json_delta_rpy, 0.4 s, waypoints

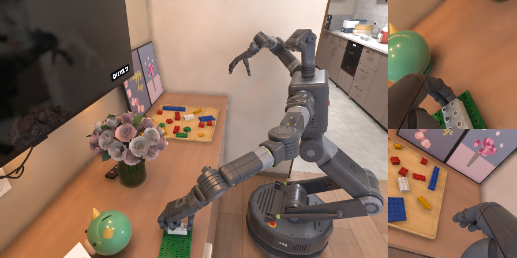R 438 -122 296, 0 0 -100, 100 0 0, 96, tips 15 -12 123, 21 106 124, 4 106 125, -13 107 122, -28 104 102. L 352 834 30, 1 2 -100, -93 -37 -1, 57, tips 14 -12 124, 23 -84 125, 6 -84 125, -10 -43 56, -22 -42 51. Base. Camera 64 1314 692, 38 -80 -47, -90 -43 0

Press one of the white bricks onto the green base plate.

{"right": {"position": {"x": 0.0, "y": 0.2, "z": 0.1}, "rotation": {"roll": -0.1, "pitch": 0.0, "yaw": 0.0}}, "left": {"position": {"x": -0.1, "y": -1.5, "z": -16.8}, "rotation": {"roll": -0.1, "pitch": 0.6, "yaw": -0.3}, "grip": 0.45, "thumb": {"thumb_x": 3.1, "thumb_y": -36.8, "thumb_z": -8.9}, "index": {"index_x": -1.3, "index_y": 19.0, "index_z": -2.0}, "middle": {"middle_x": -0.9, "middle_y": 19.9, "middle_z": -5.0}, "ring": {"ring_x": -0.3, "ring_y": 0.6, "ring_z": 0.3}, "little": {"little_x": 0.5, "little_y": 0.4, "little_z": 0.3}}}
